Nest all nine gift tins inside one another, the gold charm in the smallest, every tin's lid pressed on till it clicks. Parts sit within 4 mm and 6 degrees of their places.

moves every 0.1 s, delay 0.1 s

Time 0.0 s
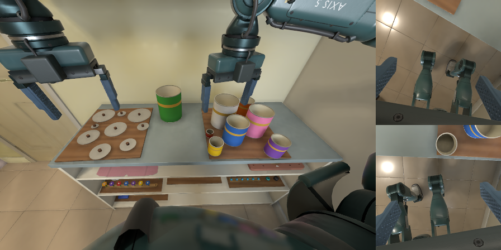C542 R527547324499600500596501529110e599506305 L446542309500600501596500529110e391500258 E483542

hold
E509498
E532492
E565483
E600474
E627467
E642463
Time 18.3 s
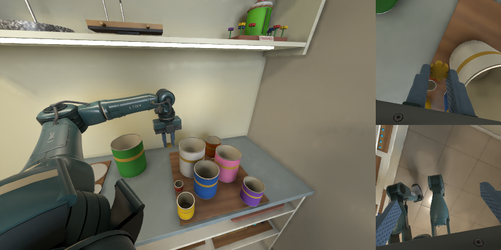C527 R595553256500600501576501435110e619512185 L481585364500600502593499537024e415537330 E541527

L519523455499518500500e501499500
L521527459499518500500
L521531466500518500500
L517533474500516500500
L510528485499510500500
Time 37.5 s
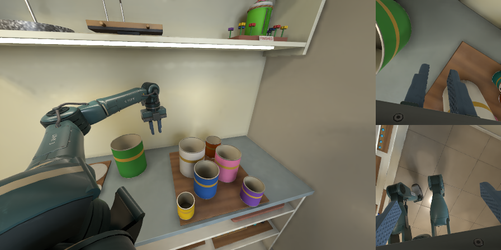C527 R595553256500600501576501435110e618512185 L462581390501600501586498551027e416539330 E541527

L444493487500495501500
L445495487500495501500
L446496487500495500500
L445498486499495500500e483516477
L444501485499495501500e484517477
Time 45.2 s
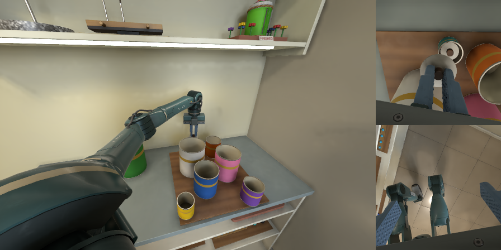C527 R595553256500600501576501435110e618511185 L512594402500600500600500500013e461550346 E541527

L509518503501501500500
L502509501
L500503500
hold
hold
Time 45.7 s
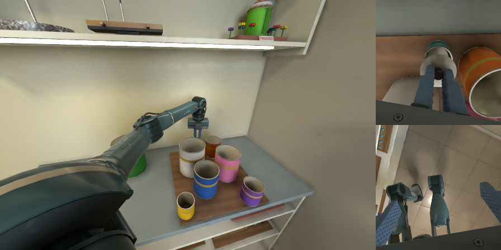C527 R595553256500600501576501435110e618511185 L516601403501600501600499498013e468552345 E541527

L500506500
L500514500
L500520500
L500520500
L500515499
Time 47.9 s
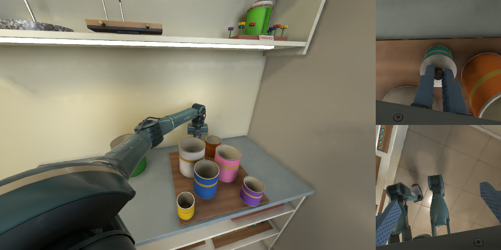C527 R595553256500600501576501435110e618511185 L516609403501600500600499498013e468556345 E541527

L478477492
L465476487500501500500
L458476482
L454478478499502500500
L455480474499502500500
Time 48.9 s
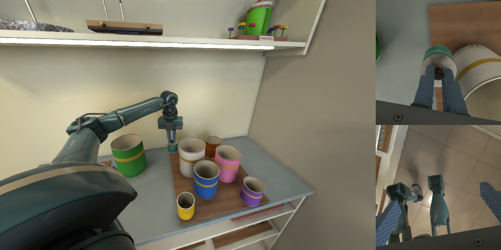C527 R595553256500600501576501435110e618511185 L482588379501600501600499494013e423549336 E541527

L503488447499502500500
L515487449499502500500
L525485454
L534482461499502500500
L542479468e536500523
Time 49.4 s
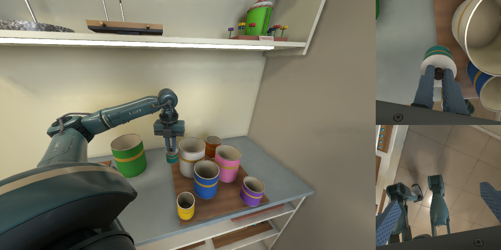C527 R595553256500600501576501435110e618511185 L487581353501600501600499491013e416547331 E541527

L546478475499502500500e544497525
L547477481500502500500e547490523
Re501503501 L547477487e546481518
L545478491500501500500e542474513
L534483495e532476507
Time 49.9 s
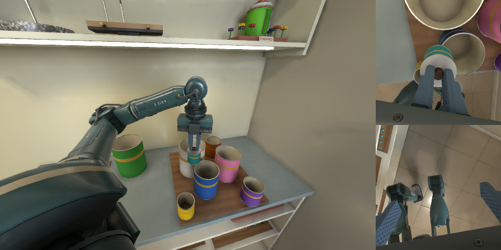C527 R595553256500600501576500435110e618511185 L510570342500600500599500488013e438543342 E541527

L523488498e520481503
L511494499e506488500
L504498500e501496500
hold
hold
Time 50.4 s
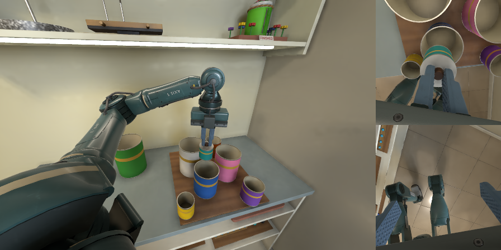C527 R595553256500600501576501435110e618512185 L519565341501600500599499487013e447535344 E541527

hold
hold
B497502496
B486509485
B473518471
B461526459
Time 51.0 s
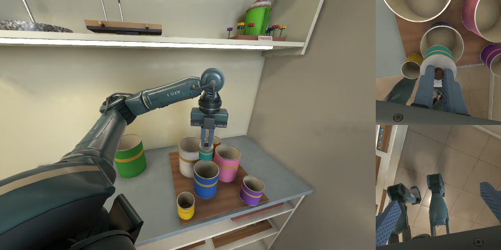C527 R595553256500600501576501435110e617512184 L519565341501600500599499487013e446535344 E541527

B456529454
B457529455
B465523463
B478514477
hold
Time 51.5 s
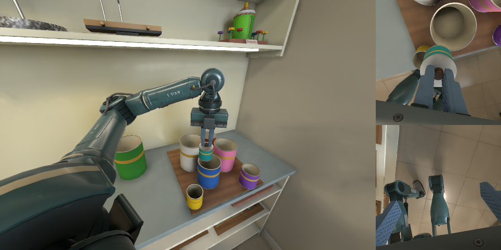C527 R595553256500600501576501435110e619512186 L519565341501600500599499487013e448535344 E541527

hold
hold
hold
hold
hold
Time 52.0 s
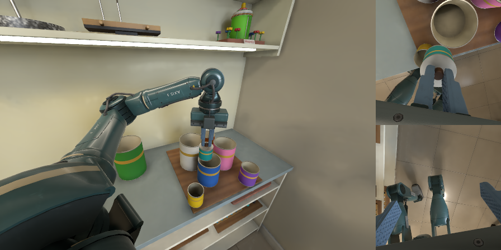C527 R595553256500600501576501435110e619512185 L519565341501600500599499487013e447535344 E541527

L497506496500501500500e496499499
L494513491500503500500e489496497
L489524484500506500500
L485533479500509500500
L484539477500507500500
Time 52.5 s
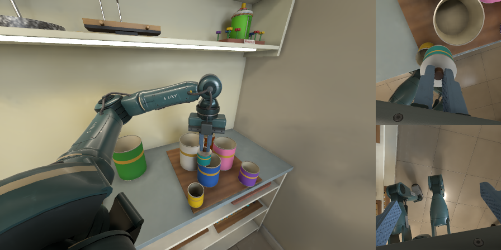C527 R595553256500600501576501435110e618512185 L516571338501600500599500483013e443535343 E541527

L485539478499503500500
L490531483499501500500
L494520490
L498510496
hold
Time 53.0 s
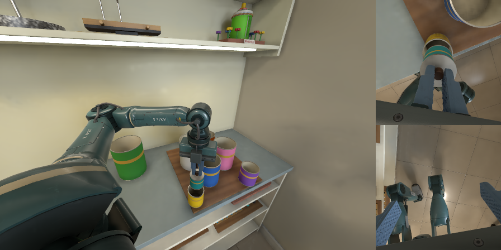C527 R595553256500600501576501435110e618512185 L510588328501600500597499476013e436541341 E541527

hold
hold
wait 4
L500503501
L500508501
L500512500
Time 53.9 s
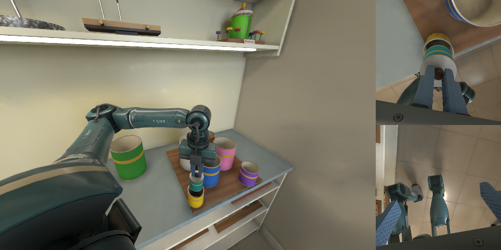C527 R595553256500600501576501435110e618512185 L510589328501600500597499476013e436542341 E541527

L500512499
L500512500
L500513500
L500516500
L500519500
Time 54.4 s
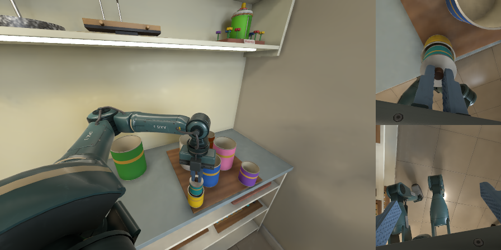C527 R595553256500600501576501435110e618512185 L510595328501600500597499476013e436544341 E541527

L500523500
L500525500
L500523500e501505500
L500517500e501502500
L500511500
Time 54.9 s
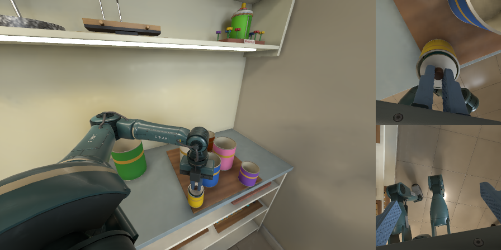C527 R595553256500600501576501435110e618512185 L510606328501600500597499476013e436548341 E541527

L500506500500500500510
L500502500500500500505
hold
L500500500
hold
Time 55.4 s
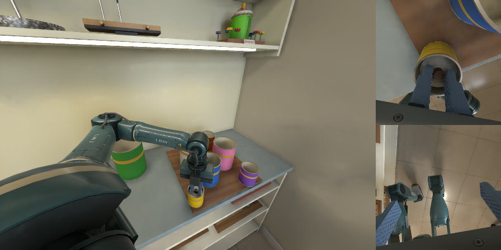C527 R595553256500600501576501435110e618512185 L510610328501600500597499476018e436549341 E541527

hold
L500492500500500500504
L499484500
L495477503
L488475506
L474477511
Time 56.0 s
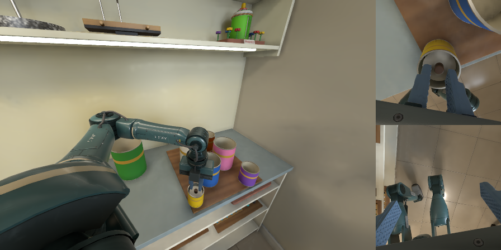C527 R595553256500600501576501435110e618512185 L509605329501600500597499476022e435547341 E541527

L460482514500499500505
L450489514498497501500
L446495510496495501500
L445501506495493501500
L444504503495492501500
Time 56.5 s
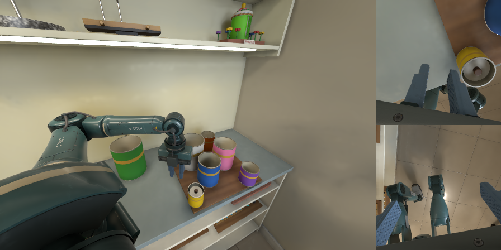C527 R595553256500600501576501435110e618512185 L489597335500600497598499480027e414545329 E541527

L444505501494491502500
L444505499494491501500e466500456
L444506497494492501500e470501453
L445506496494492501500e475501454
L445506494494491501500e480499455
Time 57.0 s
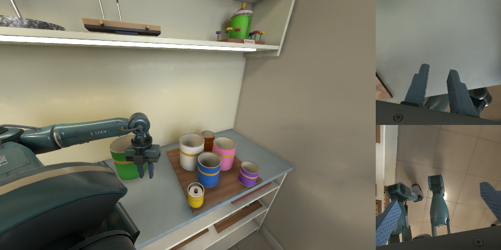C527 R595553256500600501576501435110e618512185 L463599336500599488600499494027e394544305 E541527

L445505493494491500500e484498456
L444505493494492500500e487497458
L445505493494492500500e491498464
L445506492495493500500
L447508491496495500500
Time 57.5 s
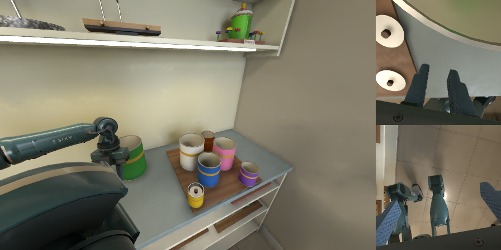C527 R595553256500600501576501435110e619512185 L431602332503597477599499511027e386544283 E541527

L453512492498497501500
L462515495e498501482
L477516497
L490515499500500500500
L498509500
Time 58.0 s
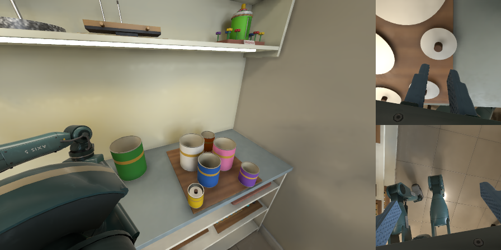C527 R595554256500600501576501435110e619512185 L409609329505596474599500516027e384544272 E541527

L500503500
hold
hold
L500505501
L500512500
L500519500
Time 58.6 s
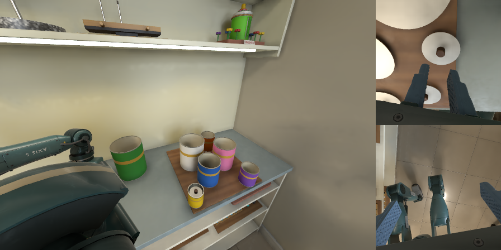C527 R595554256500600501576501435110e619512185 L408612329505596474599500516027e384544272 E541527

L500522500500500500494
L500519500e501507504
L500514500e500505501
L500507500
hold
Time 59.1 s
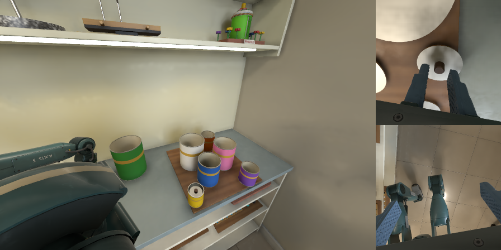C527 R595553256500600501576501435110e619512185 L408621329505596474599499516027e385545274 E541527

hold
L500500500500500500479
hold
hold
hold
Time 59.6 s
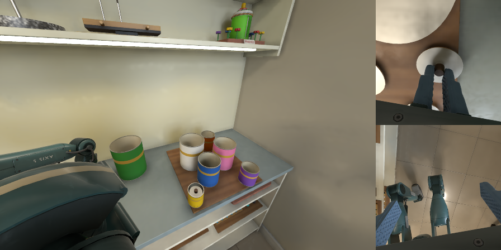C527 R595553256500600501576501435110e618512185 L408621329505596474599500516013e385545274 E541527

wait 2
L500494500
L503487500
L513483499
L525482499500501500500
L537481499500502500500e501501510
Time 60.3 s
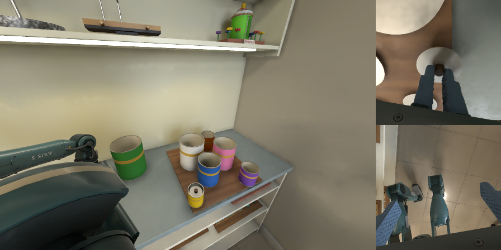C527 R595553256500600501576501435110e619512185 L412616329505596474599500516013e385544274 E541527

L546480500500503500500e501504517
L550480499500504500500
L551482499499505500500
L552483499499504499500
L552483499500504499500
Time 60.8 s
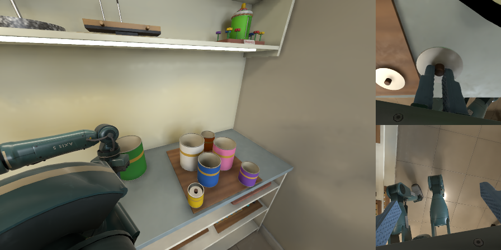C527 R595553256500600501576501435110e618512185 L434607328502596474600500510013e386544284 E541527

L552484499500504499500e514504541
L552484499500504500500e518504545
L553485499500504500500e523502548
L553485499500504499500
L553487499500504499500
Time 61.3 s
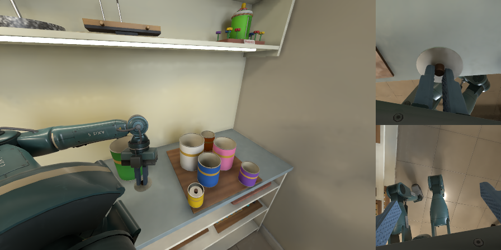C527 R595553256500600501576501435110e619512185 L464598327500596473600500502013e394545306 E541527

L553489500500504500500
L554491500500504500500
L554492500499504499500
L554493500500504499500
L552495500500504499500
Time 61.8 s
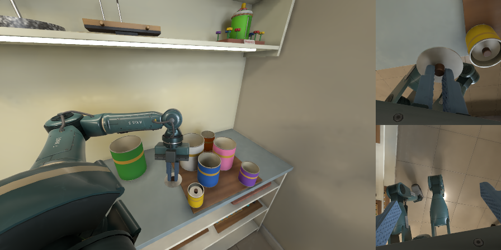C527 R595553256500600501576501435110e619512185 L492592327499596472600500494013e415544330 E541527

L545500500500503500500e545496523
L535506500500502500500e533496515
L520511501e519500508
L508512501500501499500
L501508500
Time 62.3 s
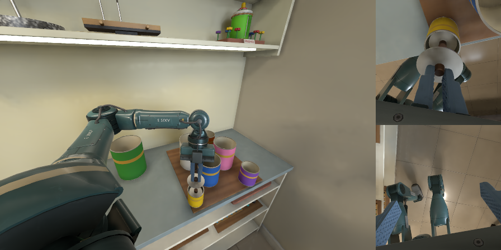C527 R595553256500600501576501435110e618512185 L510594327497596473600500490013e435543341 E541527

hold
L500501500
hold
L500501500
L500507500
L500514500
L500519500
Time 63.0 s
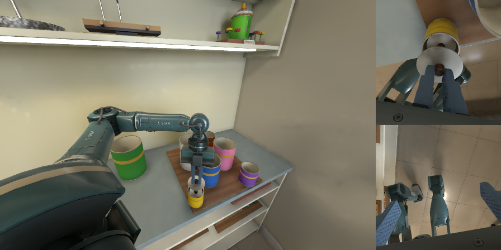C527 R595554256500600501576501435110e619512185 L510597327498596473599499490013e436544341 E541527

L500520500
L500515500
L500509500
L500505500
L500504500
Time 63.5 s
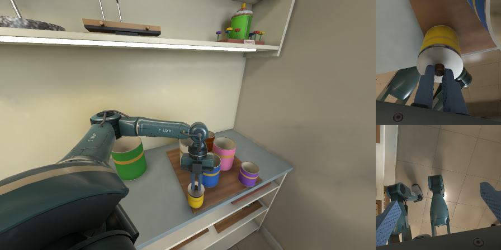C527 R595554256500600501576501435110e619512185 L510605327498596472599499490013e436547342 E541527

hold
hold
L500506500
L499510500
L499514500500500501500
L499517500
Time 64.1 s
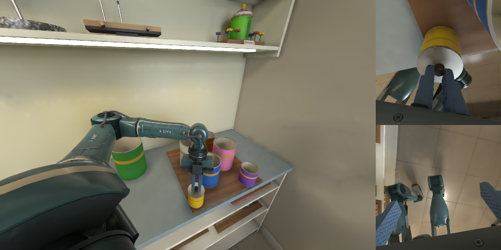C527 R595554256500600501576501435110e619512186 L510606327498596473599499489013e436547342 E541527

hold
L499516500
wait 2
L499508500
L499500500500500500500
L500493500
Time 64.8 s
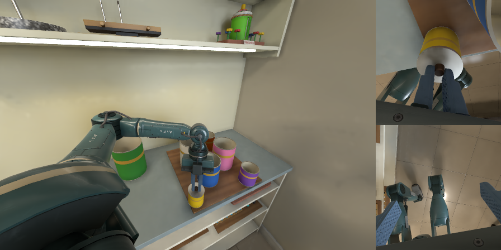C527 R595554256500600501576501435110e619512186 L510606327498596473599499489013e436547342 E541527

L502486500
L511479500
L520476502500499500500
Re500500499 L534476504500495500500e530488508
L543477505500490500500
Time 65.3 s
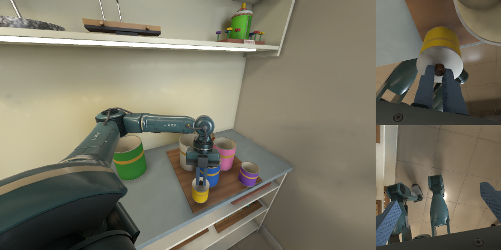C527 R595553256500600501576501435110e619512185 L516597327498596473600500491013e440545343 E541527

L549479507500487500500
L550480510500486499500
L549481513500486499500
L547481516501486499500
L546482521501486500500
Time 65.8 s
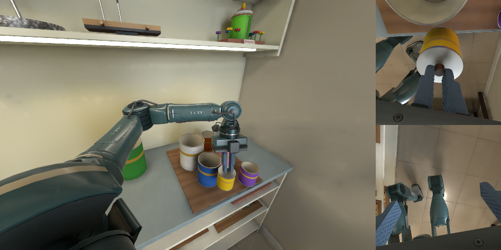C527 R595553256500600501576501435110e618512185 L541586332504596472599500514013e461540346 E541527

L545483525500487500500
L544485527500492500500
L542489528
L539496528
L534502525501500499500
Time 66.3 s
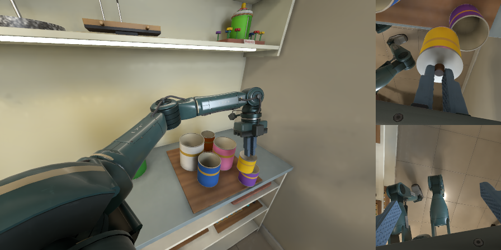C527 R595553256500600501576501435110e618512185 L562579344508596473596500529013e485536342 E541527

L523507517
L511509508
L503507503
hold
hold
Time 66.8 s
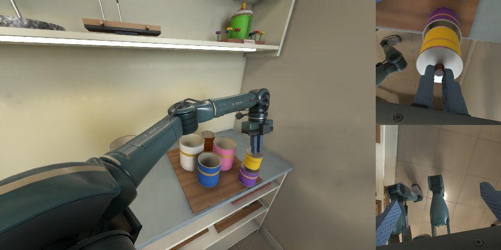C527 R595553256500600501576501435110e618512185 L572582351509596474596499529013e498537336 E541527

L500500501
hold
hold
L500504499
L500508499
L500511500
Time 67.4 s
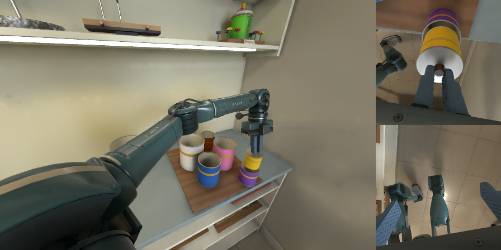C527 R595553256500600501576501435110e618512185 L572582351509596474596499529013e499538337 E541527

L500512501
L500518500
L500524500
L500531500
L500534500
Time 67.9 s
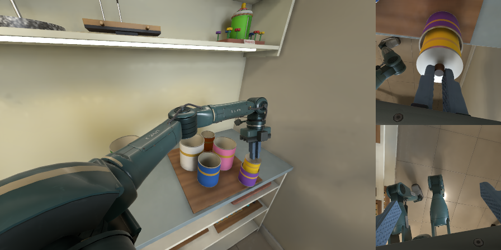C527 R595553256500600501576501435110e618512185 L572591351509596474596499529013e498542337 E541527

L500531500
L500523500
L500514500
L500507500500500500510
L500502500500500500505
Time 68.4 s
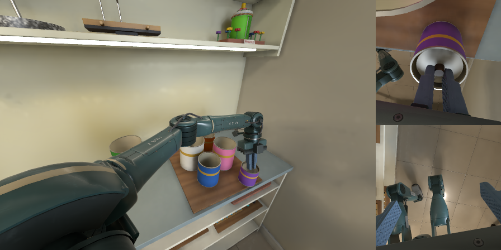C527 R595553256500600501576501435110e618512185 L572605351509596474596499529013e498549337 E541527

hold
L500500500
hold
hold
L500492500500500500507
L499483500e499487502
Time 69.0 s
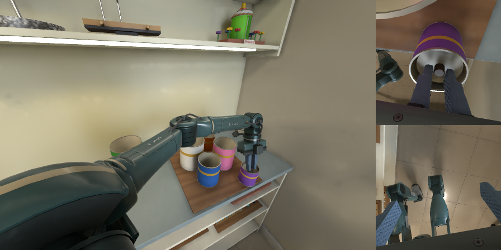C527 R595553256500600501576501435110e618512185 L572605351509596474596499529018e498549337 E541527

L494474499e491483505
L486470497
L472470493
L459474489
L451480485501502501500
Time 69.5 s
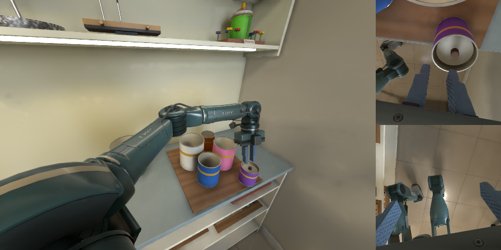C527 R595553256500600501576501435110e618512185 L564591349509596474596499529025e490542341 E541527

L448487482502504501500
L446494481503504501500
L446499482504504501500
L446504483504505502500
L446509484503505502500
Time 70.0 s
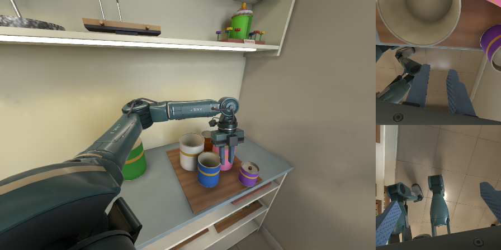C527 R595553256500600501576501435110e618512185 L537587340506598480597498523025e461539346 E541527

L446515487503505502500
L447520491504505501500
L449525495504505501500e453507486
L450528499504505501500e455507483
L453531502503505501500e459507480
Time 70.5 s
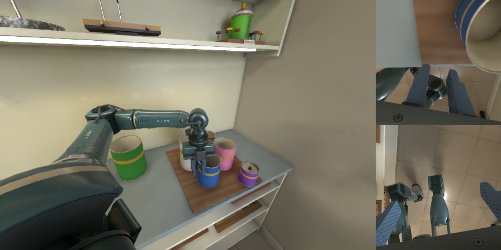C527 R595554256500600501576501435110e618512185 L510597335503599486599499514025e435543341 E541527

L458531503503504501500
L469524503
L480516503
L490508502
hold
